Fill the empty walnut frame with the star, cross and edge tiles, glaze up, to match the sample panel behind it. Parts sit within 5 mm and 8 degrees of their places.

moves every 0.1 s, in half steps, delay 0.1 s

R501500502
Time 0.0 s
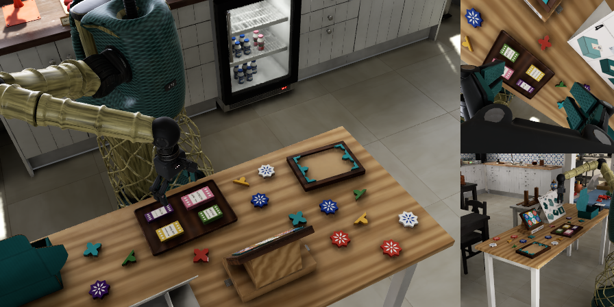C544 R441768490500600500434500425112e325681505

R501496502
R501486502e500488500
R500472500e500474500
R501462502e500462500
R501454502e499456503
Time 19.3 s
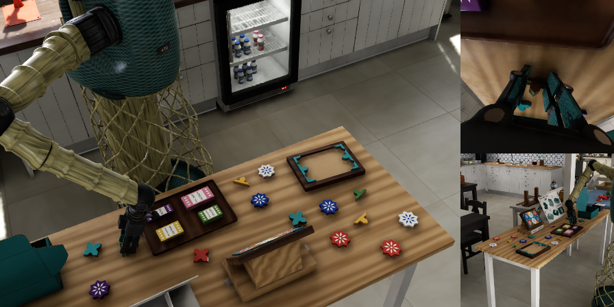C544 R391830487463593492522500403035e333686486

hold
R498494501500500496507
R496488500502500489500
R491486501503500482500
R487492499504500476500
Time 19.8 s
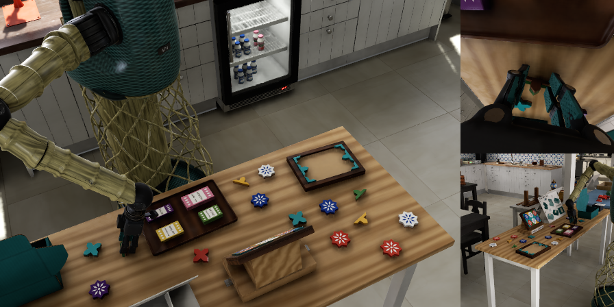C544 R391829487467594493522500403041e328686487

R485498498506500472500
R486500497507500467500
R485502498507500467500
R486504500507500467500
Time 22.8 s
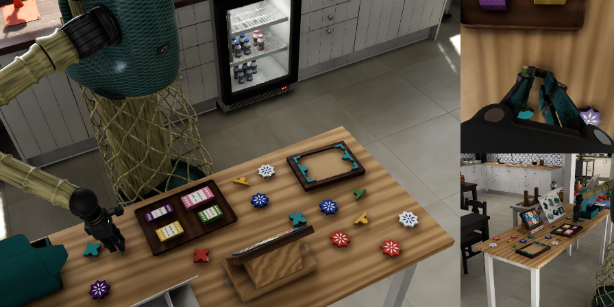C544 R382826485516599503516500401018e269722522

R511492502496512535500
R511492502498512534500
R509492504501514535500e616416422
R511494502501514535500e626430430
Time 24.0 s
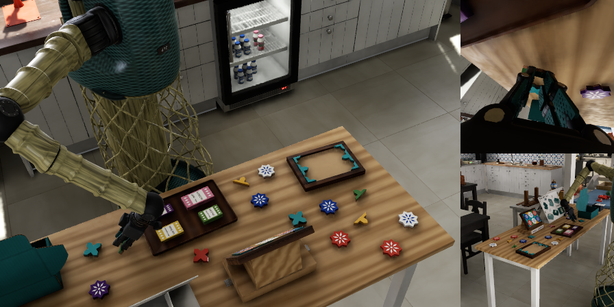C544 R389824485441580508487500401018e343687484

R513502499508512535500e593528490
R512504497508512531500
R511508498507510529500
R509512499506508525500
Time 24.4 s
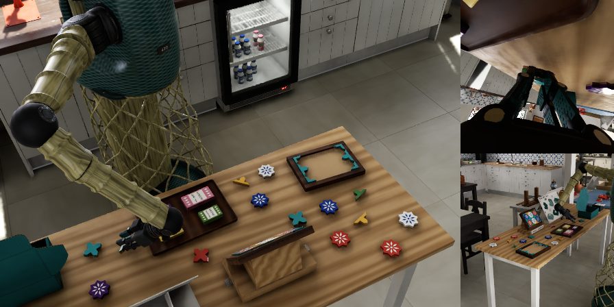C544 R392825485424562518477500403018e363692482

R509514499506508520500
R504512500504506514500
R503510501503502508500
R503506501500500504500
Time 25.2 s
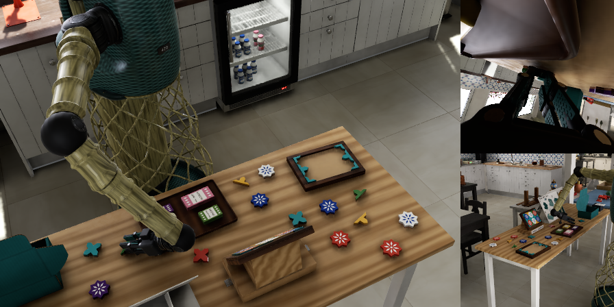C544 R394829485416547525471500404018e378700483

hold
hold
hold
R501498502500500500512
hold
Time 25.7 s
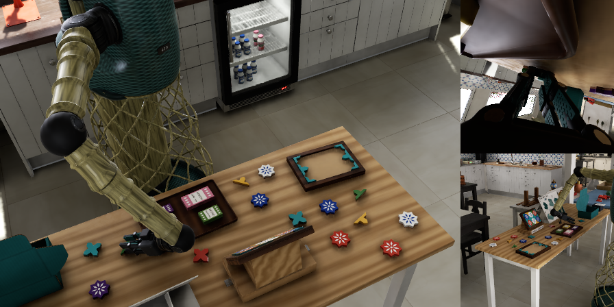C544 R394829485416547526471500404018e377700483

hold
hold
hold
hold
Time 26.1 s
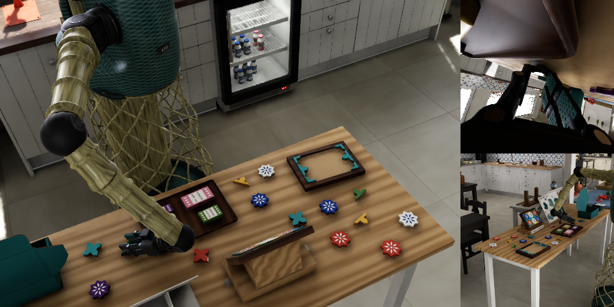C544 R394829485416547526471500404030e377700483

R498490501499494498500
R499480503498490494500
R500476504498484489500e478470500
R499476503496478486519e474466500
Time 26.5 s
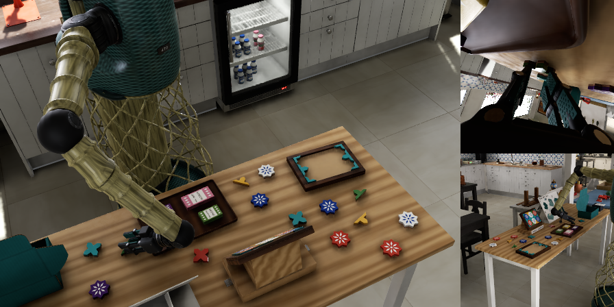C544 R393826485416550521476500403030e376697483

R499482503496474483500e469466500
R502486503497472481500e465466501
R500490504499470479500
R500492504499468479500
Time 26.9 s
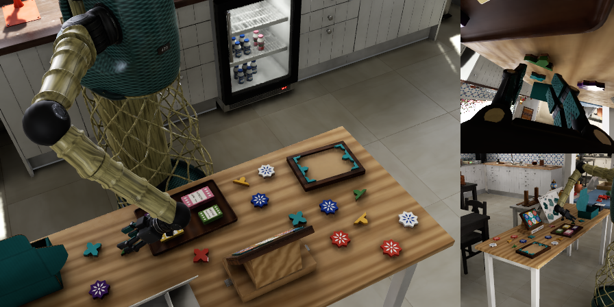C544 R394823485421561504495500400049e369690483

R499494503500470478500
R500492504500470478500e446478504
R500492504503470479500
R498494504504470481500
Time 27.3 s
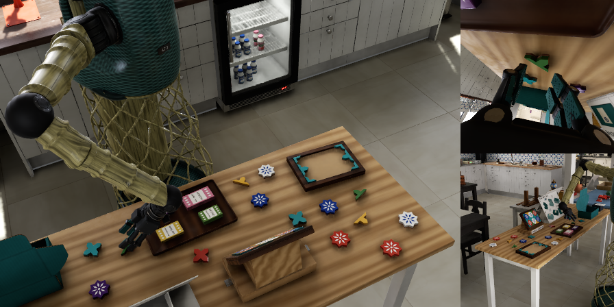C544 R393821486433573487519500402049e360684483

R499494503506468480500
R502494503506468480500
R500494504509470480500e428494510
R499496503509470480500
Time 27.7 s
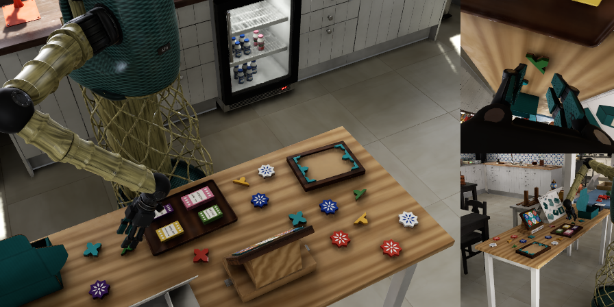C544 R394820486449583477541500409049e349680485

R499496503509470480500
R499494503510470482500
R500494504513470483500
R499496503514468484500e419510521
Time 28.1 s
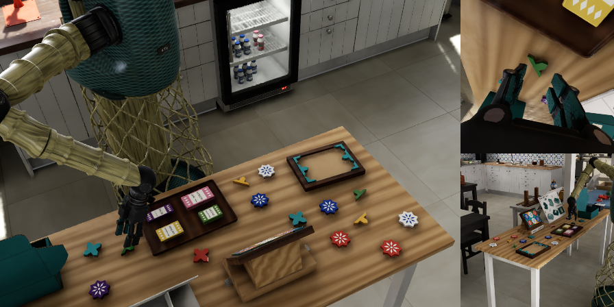C544 R393819486466590474560500420049e332679487

R499496503514468484500
R499496503514470484500
R502496503515470486500
R502496503518470487500e430522528
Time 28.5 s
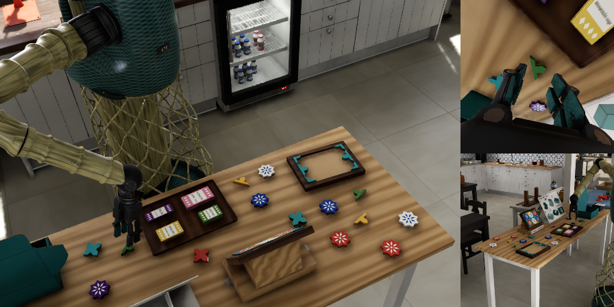C544 R393818487483596479577500437049e315682492

R500496504518470487500
R499498503517470489500
R501502502516472492500
R502506503516474492500e471518514
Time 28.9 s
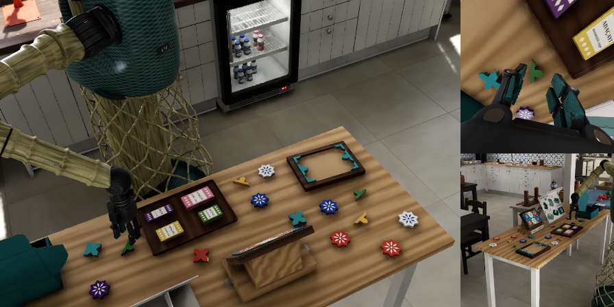C544 R393818487494599489590500456049e302686498

R502508503513478494500
R499510503511484495500
R500512500508490497500
R501512502503494498500
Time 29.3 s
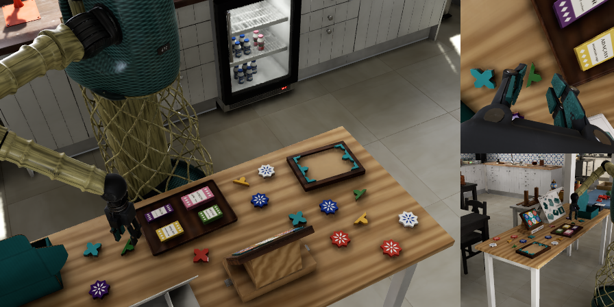C544 R393820488499600498595500469049e299688499

R501506502502496499500
R501504502
hold
R501500502500498500500
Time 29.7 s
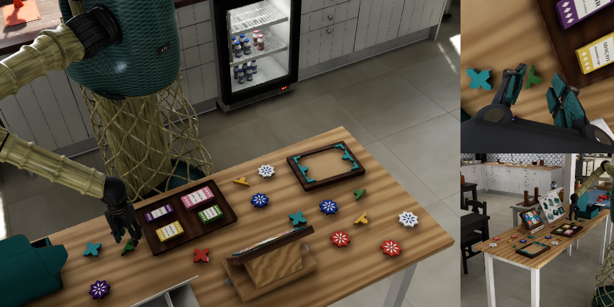C544 R393822488500600500596500472049e300688498

hold
R498498501500500500500
R500498500
hold
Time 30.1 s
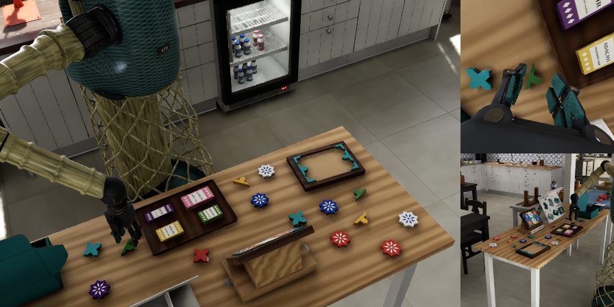C544 R393822488500600500596500472049e300688498

hold
R499514498
R496526498500502500500
R497530499e515504490
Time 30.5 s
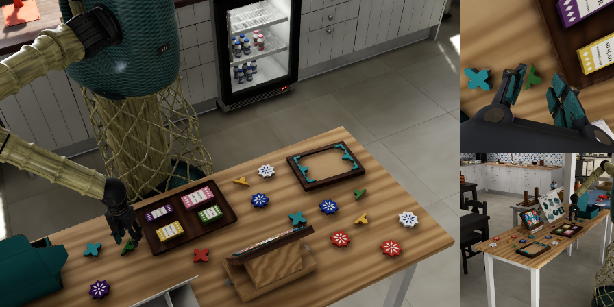C544 R393824487500600500596500472049e301688498

R498526501500502500500e514504491
R498520501e518500491
R500514500e515502493
R503508501e505504497
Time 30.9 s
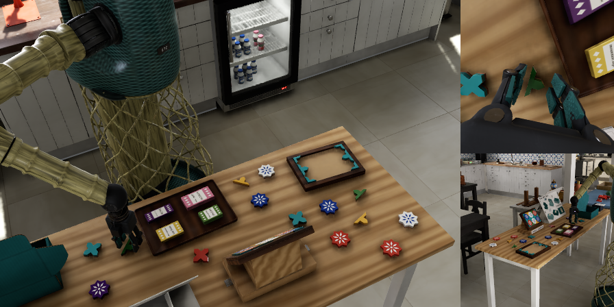C544 R392829487500600500596500471049e305688496

R501506502
hold
hold
R501498502500500500471
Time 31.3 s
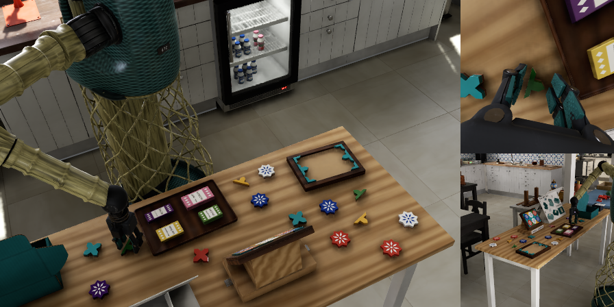C544 R392830487500600500596500471049e306689495

hold
hold
hold
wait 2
R503476501500502500500
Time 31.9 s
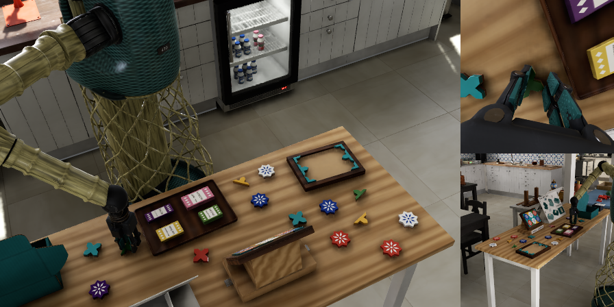C544 R392830487500600500596500471033e306689495

R508450505500504500500
R531434518500508500500e486484509
R556436533501512502500e529466489
R581456541499512503500e579452469
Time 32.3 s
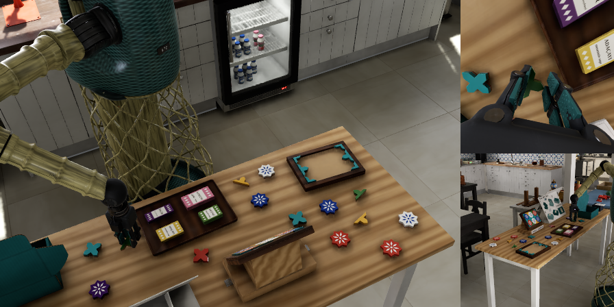C544 R395822489501600500595499468033e302688497

R595478549501512502500e612452460
R601490554500514500500e622462461
R600494557500516500500e621474466
R597498557502514499500e625484473
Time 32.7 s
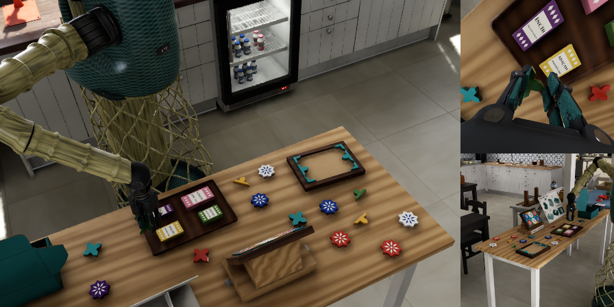C544 R414816498499600499591501459033e324678490

R597500552501514497500e618488480
R599500548501514497500e616494485
R601498552502514499500e617498490
R601498554502514499500e616498495
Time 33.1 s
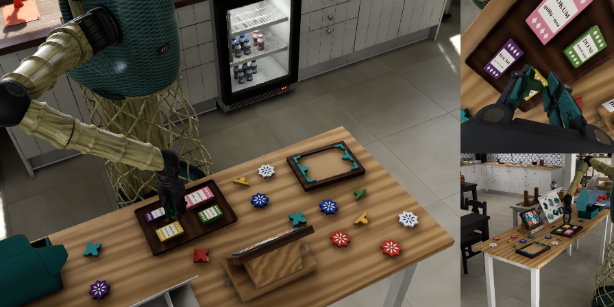C544 R435816510499600499586500449033e351675485

R600498553499514498500e613502502
R599498551499516498500e609504507
R600498553501516497500e610506513
R599498551502514499500e605506516
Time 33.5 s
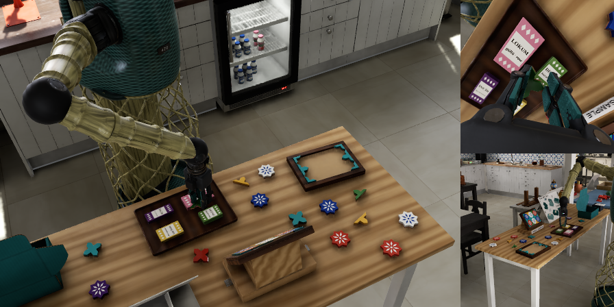C544 R457816522499600500580500440033e377675486

R600498553500514500500e602510518
R600500553499514498500e599512522
R599500551499514498500e598512528
R599498551499514498500e593512531
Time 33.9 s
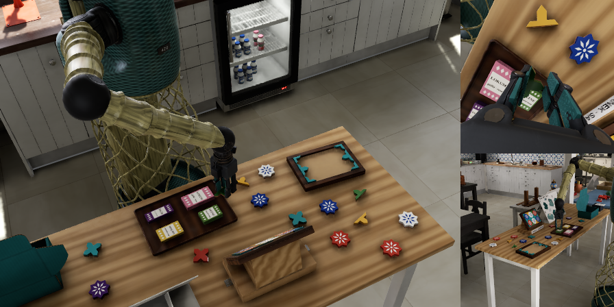C544 R478816534499600500573500432033e400677490

R600498553502514499500e590514533
R600498553502514499500e590514538
R600498553499514498500e588516541
R598500554499514498500e584520544
